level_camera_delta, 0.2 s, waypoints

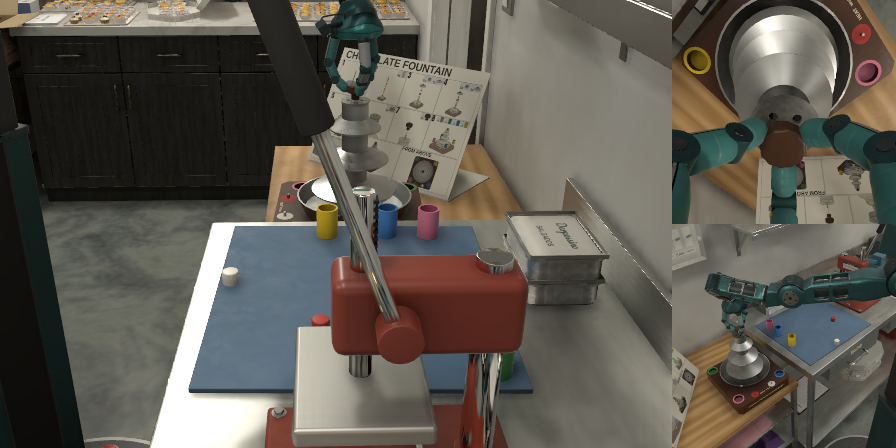R 38 373 1406, 0 100 0, -31 0 95, 25, tips 0 -22 152, 18 10 152, -17 10 152. Base. Camera 1458, 0 43 90, 100 0 0

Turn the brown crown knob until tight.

R499499500500499500501t500499500i501500500m499500500 B500500500
